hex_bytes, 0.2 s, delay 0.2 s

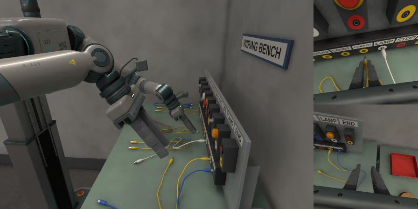R 6 287 406, 57 82 -6, -11 0 -99, 34. L 176 519 876, 58 81 -7, -13 0 -99, 12. Base. Camera 607, -1 38 92, 100 3 0

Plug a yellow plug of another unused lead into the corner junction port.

7FE7FC800800800800BBB800800800800800800FEF800800800
